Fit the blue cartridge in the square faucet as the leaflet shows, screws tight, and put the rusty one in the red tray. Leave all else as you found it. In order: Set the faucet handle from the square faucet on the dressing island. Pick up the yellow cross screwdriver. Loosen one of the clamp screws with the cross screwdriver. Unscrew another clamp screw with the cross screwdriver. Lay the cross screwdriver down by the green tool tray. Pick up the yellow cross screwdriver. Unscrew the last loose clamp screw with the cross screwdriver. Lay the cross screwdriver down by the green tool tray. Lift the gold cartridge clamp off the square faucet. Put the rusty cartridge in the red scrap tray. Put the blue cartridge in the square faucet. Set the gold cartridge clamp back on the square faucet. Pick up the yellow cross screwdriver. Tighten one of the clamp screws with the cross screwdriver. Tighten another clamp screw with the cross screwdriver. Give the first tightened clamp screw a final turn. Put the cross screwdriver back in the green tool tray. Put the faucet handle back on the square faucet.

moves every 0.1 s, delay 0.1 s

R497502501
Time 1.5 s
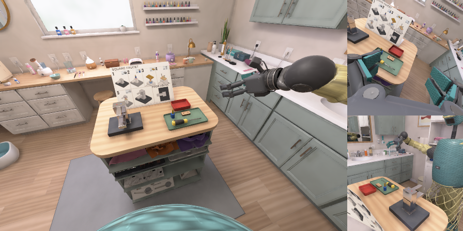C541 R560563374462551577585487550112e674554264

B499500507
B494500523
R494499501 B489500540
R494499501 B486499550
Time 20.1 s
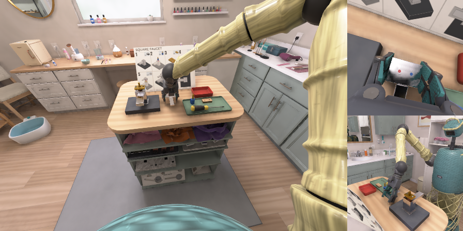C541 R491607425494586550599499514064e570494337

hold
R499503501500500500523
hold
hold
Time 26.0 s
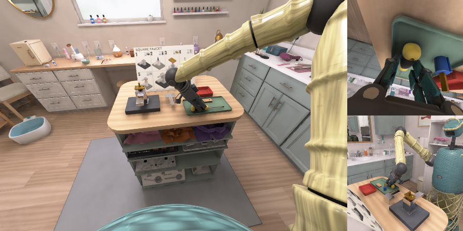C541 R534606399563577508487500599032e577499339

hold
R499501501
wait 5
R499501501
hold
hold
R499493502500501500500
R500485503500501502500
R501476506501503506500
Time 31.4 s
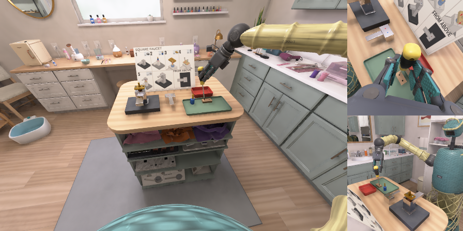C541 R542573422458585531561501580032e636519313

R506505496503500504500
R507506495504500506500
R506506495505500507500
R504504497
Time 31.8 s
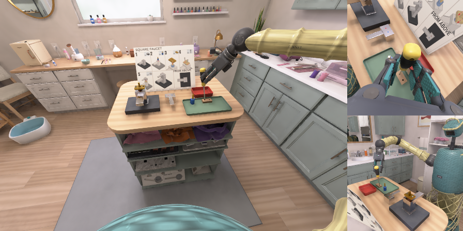C541 R544575420453581535561501580032e644525308

R500501500501500502500
hold
R498501501
hold
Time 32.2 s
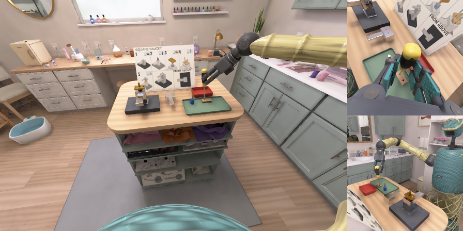C541 R545575419450579537561501580032e645526307

R499502501500500500528
hold
hold
hold
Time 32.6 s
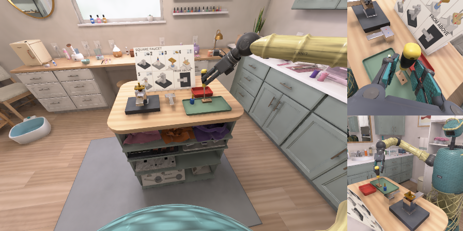C541 R545575419450578537561501580061e645526307

hold
hold
R498501502498500498500
R497501502496499495500
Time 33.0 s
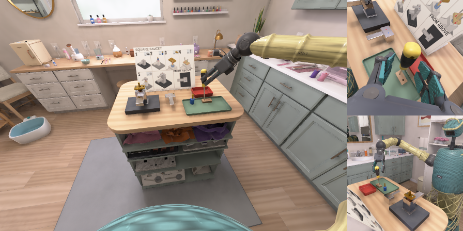C541 R545575419451579536561501580061e644525307

R495501503494498491500
R494502504492497488500
R494502505491497486500
R495502505490497485500
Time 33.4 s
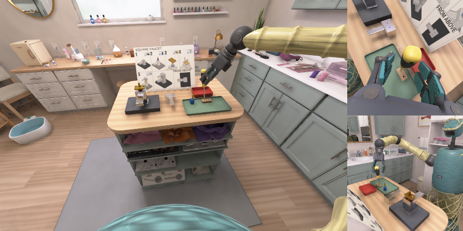C541 R544575420461588527558500581061e638520312

R495501505490496485500
R494501505490496485500
R494501505490497485500
R494501505490497485500
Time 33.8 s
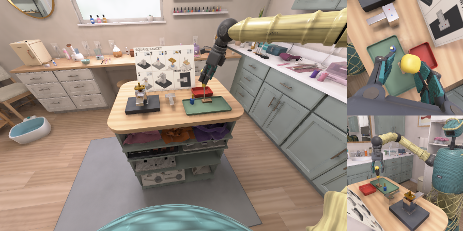C541 R542575422482598510553501585061e620510323

R495501504490496485500
R495501504490496485500
R495501505491497485500
R495501505491497486500
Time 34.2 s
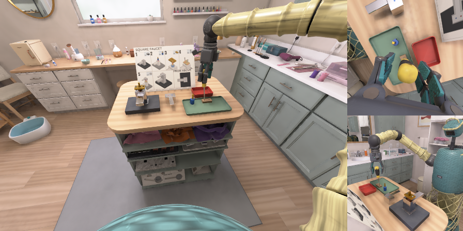C541 R540575423504600496549502587061e604506331

R496501504493498490500
R497501503496499493500
R499502502498499496500
R499502501
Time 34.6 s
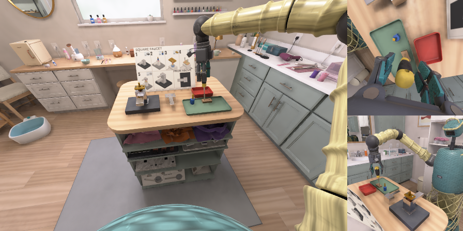C541 R540574424515598489547503588061e596504335

hold
hold
hold
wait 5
R500502501500499501500
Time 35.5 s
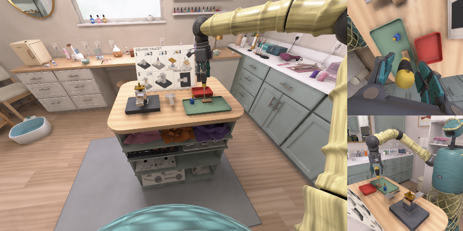C541 R539574423515598489547503588061e595504335

R500503501500499501460
R500502501500499501460
R499502502500500500460
R499502502500500500465
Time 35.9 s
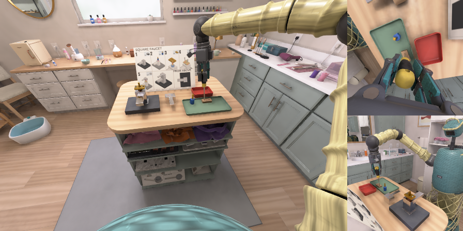C541 R540575423514598489546503589031e596505335

hold
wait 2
R499502501
hold
hold
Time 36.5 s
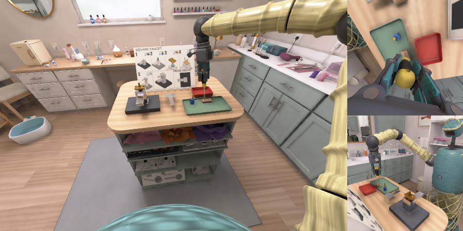C541 R540575423514599489546503589031e597505335

hold
hold
R505500496504500505500
R511497492507500510500
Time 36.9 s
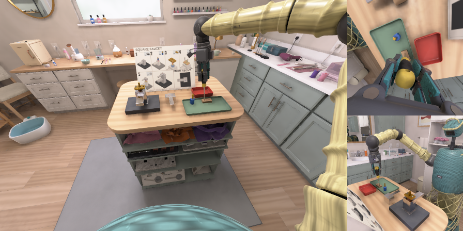C541 R541574422511599491546502589031e600505333

R510492494506500508500
R503489499
R496487502
R494484501500502499500
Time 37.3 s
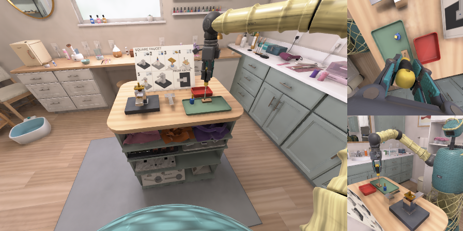C541 R543570420504600497545501589031e606504327

R490475499500505500500
R485469500500508500500e503490489
R476466501500512500500
R468466499501516500500
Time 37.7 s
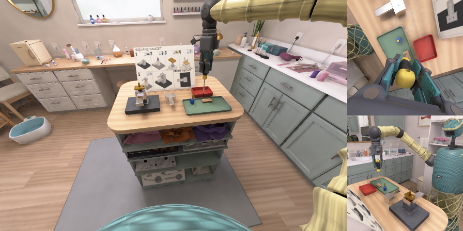C541 R537557420503600496556501583031e600498327

R462468497501518500500
R459473498501518500500
R455479499501517500500
R451484499501517500500
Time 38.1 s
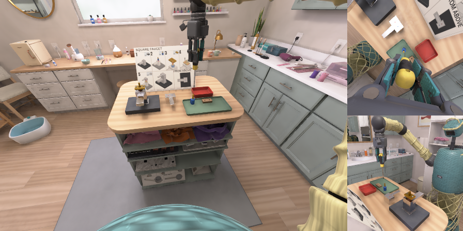C541 R520545418502600497576500565031e586490327

R449488498501517500500
R448490498501516501500
R448491499501515501500
R448492499500516500500e480492496
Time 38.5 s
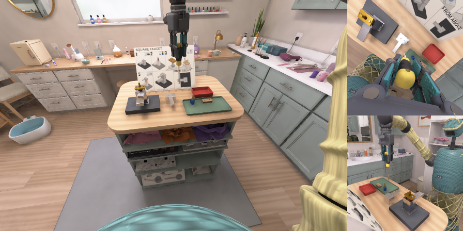C541 R498539417501600498589500545031e569486328

R448492499500516500500e479492495
R448492498501516500500
R448493497501516500500
R448495498501515500500e491503504
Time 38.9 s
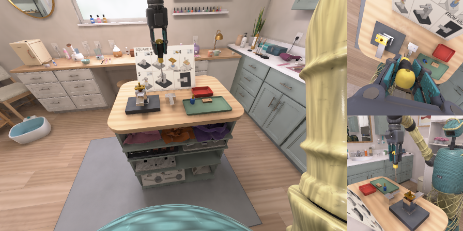C541 R476535415501600499598499522031e549483329

R450500498501514501500e495505506
R455504498501512501500e495501501
R466505498501509500500e504502502
R476504498500509500500e515503504
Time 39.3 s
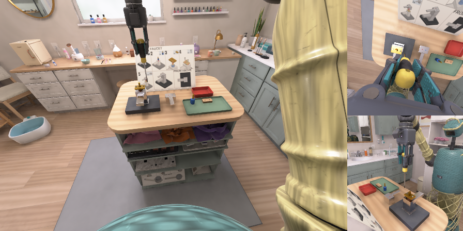C541 R457535413501600500600499504031e537487332

R489503501500522501500e520496497
R497503502500538500500e518487489
R499501501500545500500
R497500501500546499500
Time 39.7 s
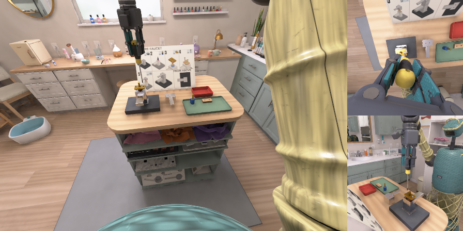C541 R455536413500600500594500465031e534487331

R498501502500547499500
R498502502500547499500
R500501502500547499500e508482480
R500501503500546499500
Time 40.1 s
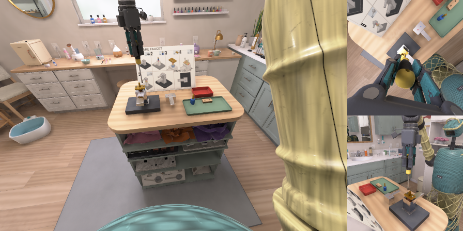C541 R455536413500600500541500409031e527481324

R499501503500547500500
R499502502500543499500
R499501502500527499500
hold
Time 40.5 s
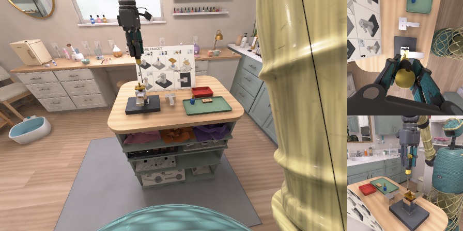C541 R455536413500600500485500401031e521478319

hold
R500502502500500500500
R499501502
hold
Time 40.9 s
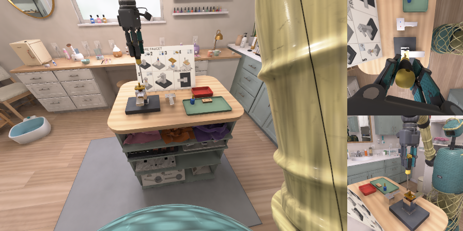C541 R455536413500600500483500401031e520478318

hold
hold
hold
hold
hold
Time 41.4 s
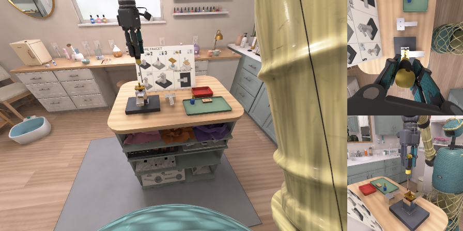C541 R455536413500600500484500401031e520478318

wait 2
R500507502e529494499
R501512502e533495502
R501513503e534496503
R500510503e533496503
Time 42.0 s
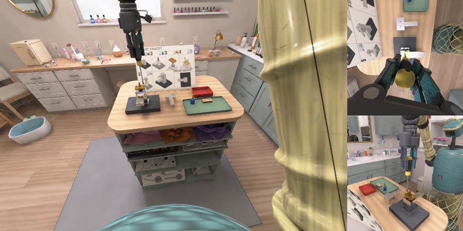C541 R455539413500600500484500401031e522479320

R499508502e532497503
R498506501500498500500e532497503
R497507502500487500500e534498505
R497507503499473500500
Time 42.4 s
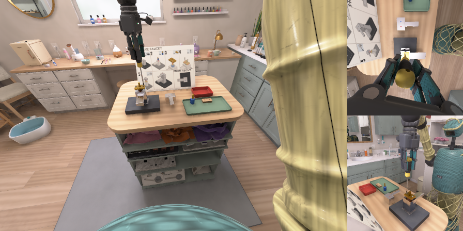C541 R455540413500600501491501400031e527480323

R498507504498459501500
R498507504499449501500
R499504504500445501500
R498503503500443501500
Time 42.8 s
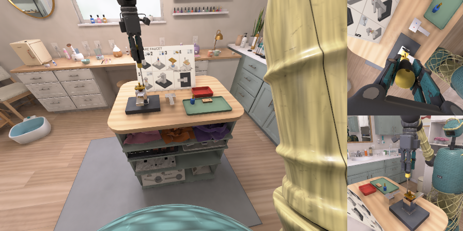C541 R455541413500600500557500418031e534486331

R497503503500444500500
R496503502500443500500
R497503502500444501500e539510512
R498503502499445502500
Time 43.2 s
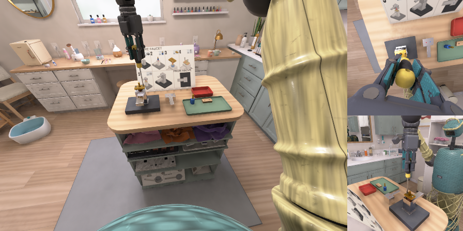C541 R454541413501600501599499487031e539492337

R498503502499444501500
R498503501499444501500
R498503501499444501500
R498503501499444501500
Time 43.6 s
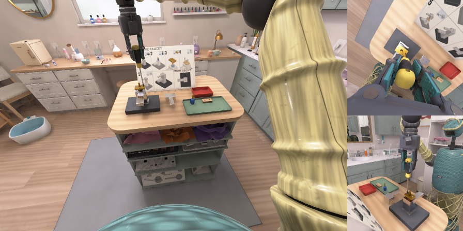C541 R454541413501600501576499565031e543499343

R499503502498444501500
R499503502498444501500
R499502501499445500500
R499502501500446500500
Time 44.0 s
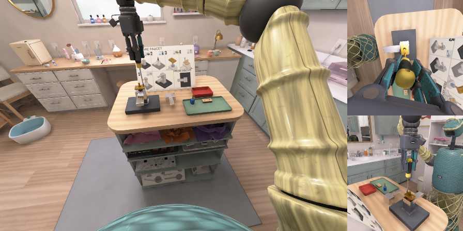C541 R454541412500600501503499600031e546506348

R499502501499447500500
R500502502499448500500
R500502502499447500500
R500502502500447500500
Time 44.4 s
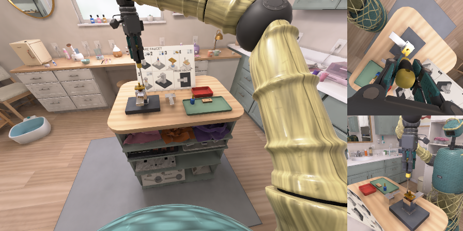C541 R454541412500600500431500572031e547512352

R500502502500447500500
R500502502500448500500
R499502502500461500500
R499502502500482499500
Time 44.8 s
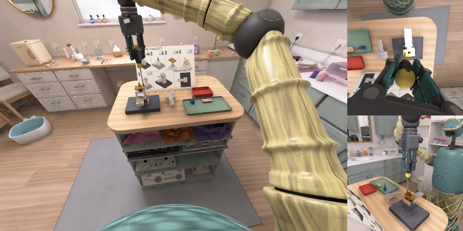C541 R455541412499600500400499509031e548518355

R498502502500496499500
hold
hold
hold
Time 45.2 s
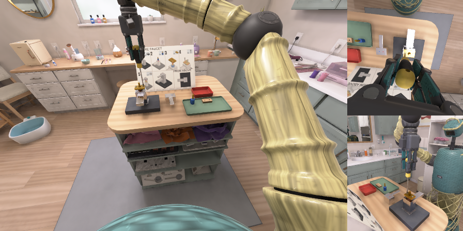C541 R455541412500600500400500505031e548518355

R499498502e526492494
R499495502500504500500e525487492
R498496501500522499500e524486491
R497499501500541499500e525486491
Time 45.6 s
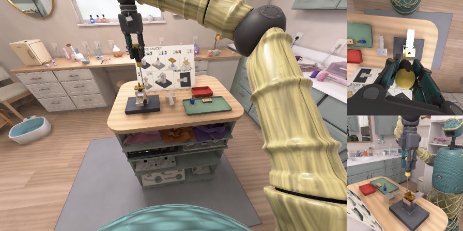C541 R455539412500600500402500520031e547514353

R497501503500550500500
R498501503500553500500
R498501502500553500500
R498502502500553500500
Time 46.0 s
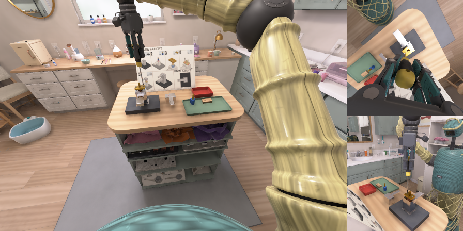C541 R454539412500600500443500582031e546508350

R498502503500554500500
R498501503500555500500
R498501503500556500500
R498501503500556500500
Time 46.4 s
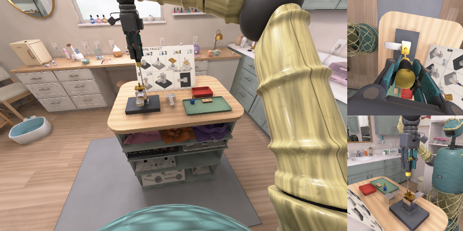C541 R454540412500600500521500598031e544502346

R498501503499556499500e518481484
R499501503499556499500
R499501503500556499500
R499501503501556500500
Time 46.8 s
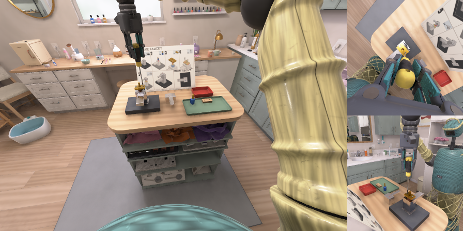C541 R454539413500600500587500550031e540495340

R500501503500555500500
R500500503500555500500
R500501503500556499500e513478480
R500501502500556499500
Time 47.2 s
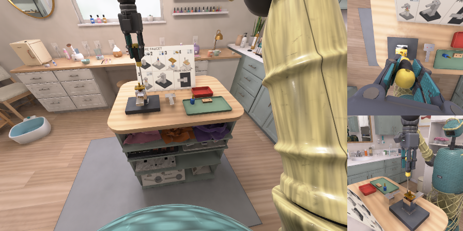C541 R454539413500600500595500469031e536489334

R500501501500555499500
R499501502500556499500
R500501502500555499500
R500501502500555499500e506480477
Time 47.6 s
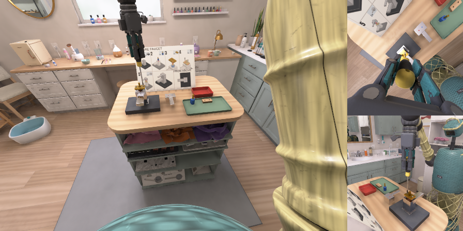C541 R455539413500600500541500409031e530483327

R500501501500548500500e514486485
R499501501500538500500e529495498
R499505503500523499500e534499505
R500510503
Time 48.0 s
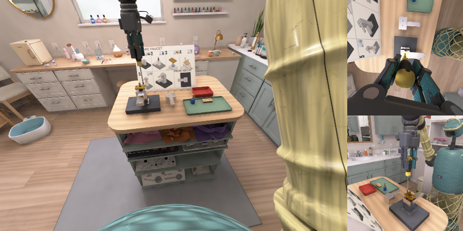C541 R455539413500600501486501401031e530482326

R499508502499493500500
R498505502500478500500
R497504503500464500500
R497504503500452500500
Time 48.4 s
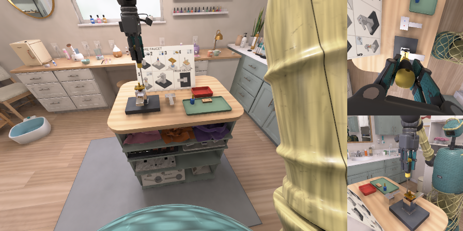C541 R455541413501600500514500401031e532485329

R498504503500445501500
R498504503499443502500
R498504503499443501500
R497504503499443501500
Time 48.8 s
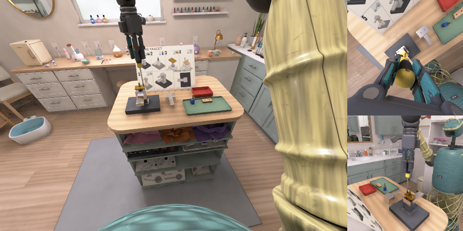C541 R455541413501600501582500443031e538491336

R497503502499444501500
R497503502499444501500
R498504502499444501500
R498504501499444501500e536513510
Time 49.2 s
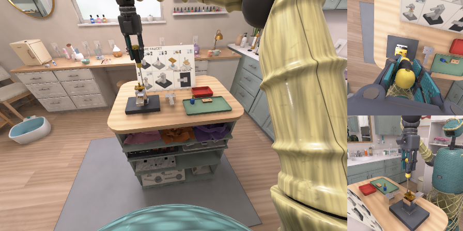C541 R454541413501600501599499512031e541496341

R498504501499444501500e535512509
R498504501499443500500
R499504502499443500500
R499504502498443500500
